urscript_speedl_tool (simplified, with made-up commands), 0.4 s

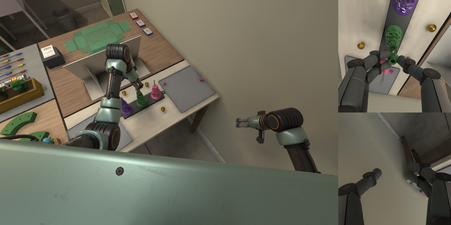R 374 644 249, 3 95 30, -100 0 10, 48, tips 0 -33 146, 12 32 146, -12 32 147. L -178 625 462, 7 99 9, -74 0 67, 10, tips 0 13 145, 12 -15 146, -12 -13 146. Base. Camera 815, 0 90 44, 100 0 0

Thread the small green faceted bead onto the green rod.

right: speedl(in_tool([0.000, 0.000, 0.000, 0.00, 0.00, 0.00]), a=5)
right: rq_move(157)
right: set_thumb([0.000, 0.000, 0.000])
right: set_index([0.000, 0.000, 0.000])
right: set_middle([0.000, 0.000, 0.000])
left: speedl(in_tool([0.001, -0.001, 0.017, 0.00, 0.00, 0.00]), a=5)
left: rq_move(255)
left: set_thumb([0.000, 0.000, 0.000])
left: set_index([0.000, 0.000, 0.000])
left: set_middle([0.000, 0.000, 0.000])
set_base([0.000, 0.000, 0.000])
